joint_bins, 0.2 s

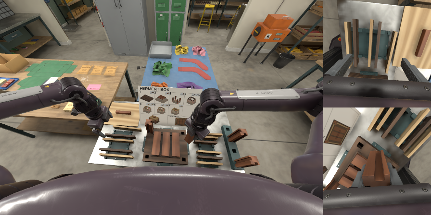R joints 91 48 -112 126 -72 -12 39, 342 -168 190, 0 0 -100, -79 -61 0, 40. L joints 101 69 -118 117 -72 -5 43, 390 308 207, 0 0 -100, 100 -7 0, 110. Torso joints 885. Base. Head 0 55. Camera 128 0 765, 57 0 -82, 0 -100 0

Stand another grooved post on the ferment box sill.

133 86 126 129 131 131 202 0 129 128 128 129 127 128 128 255 127 128 128 128 128 128
